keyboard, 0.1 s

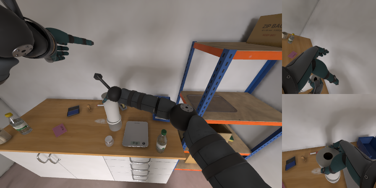R -194 338 466, -63 72 29, 40 -1 92, 79, tips 15 2 125, 21 99 126, 4 93 127, -12 93 122, -28 96 107. L -221 38 360, 32 22 92, 95 -9 -31, 96, tips 15 12 123, 21 -106 124, 4 -106 125, -13 -107 122, -28 -104 102. Camera 618, 0 56 83, 100 0 0

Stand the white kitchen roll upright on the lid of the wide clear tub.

R> x12 thumb 0 -4 1 index 0 3 0 middle 0 2 0 little 0 1 -1
